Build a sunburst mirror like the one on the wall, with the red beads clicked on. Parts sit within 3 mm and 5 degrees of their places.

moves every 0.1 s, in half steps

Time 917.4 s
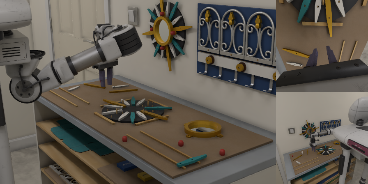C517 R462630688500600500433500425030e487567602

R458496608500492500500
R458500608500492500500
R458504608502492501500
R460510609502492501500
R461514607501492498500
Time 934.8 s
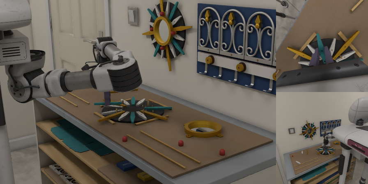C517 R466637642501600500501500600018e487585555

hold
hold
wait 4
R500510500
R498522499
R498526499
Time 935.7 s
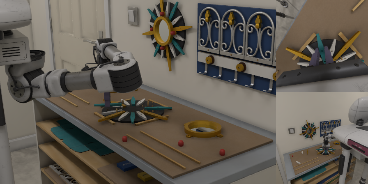C517 R466639642501600500501500600018e487586555

R500522500
R500518500
R500514500
R500508500
hold
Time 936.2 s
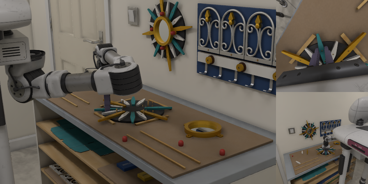C517 R466643642501600500501500600018e488588555

hold
R502502501500500500510
R502502501500500500508
hold
hold
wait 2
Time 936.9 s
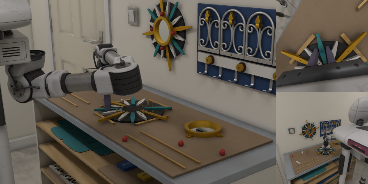C517 R466643642501600500501500600026e488588555

R500492500
R500476500
R494462508500498500500
R484454526500492500500
R471458551499484502504
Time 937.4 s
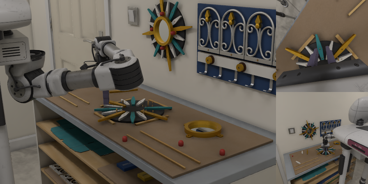C517 R465636644501600500498500600026e488584557

R460466576499476502500
R451476590500470500500
R449482596500468500500
R449488596500466500500
R448490597500466500500
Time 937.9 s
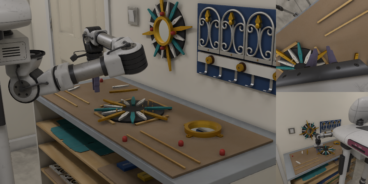C517 R452630670500600499469501595030e492579587

R448494597502466501500
R449496596502468501500
R449500596502468501500
R446502597502466501500
R446504597502466501500
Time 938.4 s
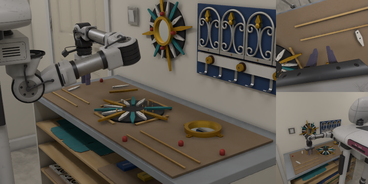C517 R438629695500600499442500581030e487579617

R449504596503466499500
R449508596501468498500
R449512596500468500500
R450518594502468501500
R453524591502470501500
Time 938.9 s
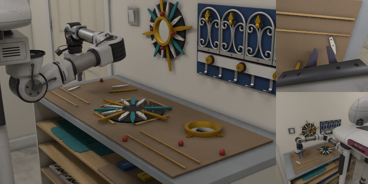C517 R425632720500600499421500561030e473581642

R461528573502476501500
R474528548502484501500
R489520524
R499510508
hold
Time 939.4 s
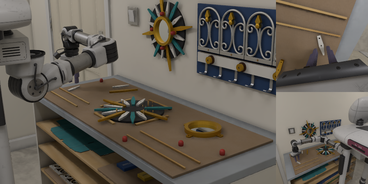C517 R420637729500600500415500553030e466585652

R500500500
hold
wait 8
R503518499
R504534500499500497500
R502540501
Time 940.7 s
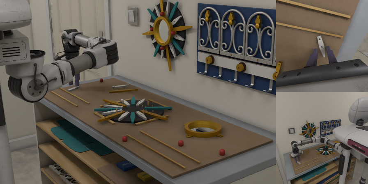C517 R421642729501600500415501553030e466587652

R499532502
R500518500
hold
hold
R500500500500500500470
hold
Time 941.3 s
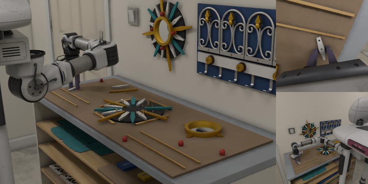C517 R421645729501600500415501553030e466589652

hold
hold
hold
hold
R501492498
R503478497
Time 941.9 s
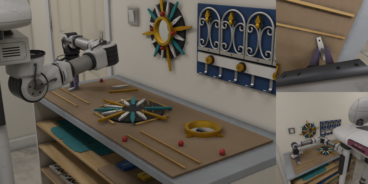C517 R421644729501600500415501553018e466588652

R517462486500502500500
R542452464500508500500
R566454444500512500500
R580464433500514500500
R585474431500516500500
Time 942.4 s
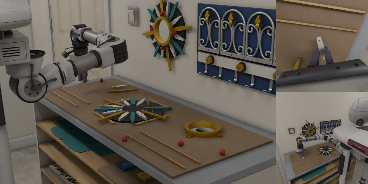C517 R435633717501600500420501560018e476583640

R586480429500518500500
R585486426497518501500
R588488425497518501500
R587490427500518500500
R588494425500518500500
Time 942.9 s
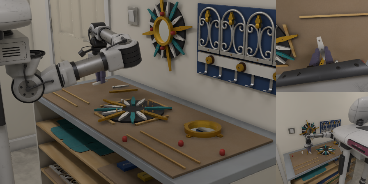C517 R458630697500600500431500573018e488581616

R588496425500516500500
R587498427498516499500
R587500427498518499500
R587500427500518500500
R588502425500518500500
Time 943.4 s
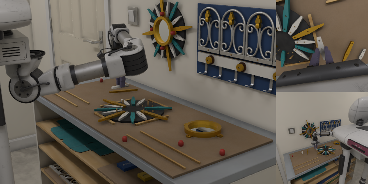C517 R481630677500600500444500583018e493582591

R588504425500518500500
R587508427498518499500e499518423
R587510427498516499500e496518430
R586514429500516500500
R584518430500516500500
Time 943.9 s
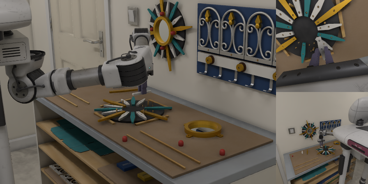C517 R503632658500600500457500590018e492586571

R570522441500514500500
R548522460499510497500
R525518478
hold
R503502499500500500500
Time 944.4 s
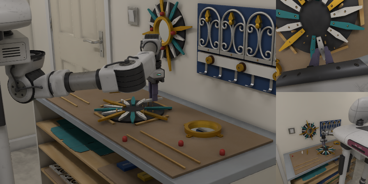C517 R512636650501600500462501593018e491588563

hold
hold
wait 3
R500510500
R500522500
R500528500
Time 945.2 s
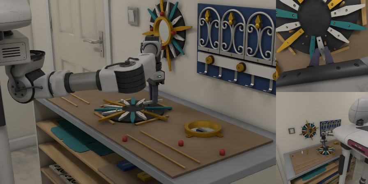C517 R512639650501600500462501593018e491589563

R500526500500498500500
R500520500
R500514500
R500508500
hold
R500504500
hold
R500504500500500500510
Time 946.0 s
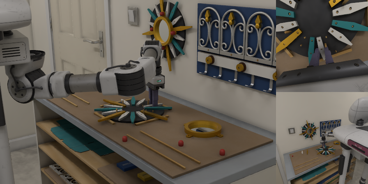C517 R512643650501600500462501592018e491592563

R500504500500500500507
hold
hold
R500498500
R500486500
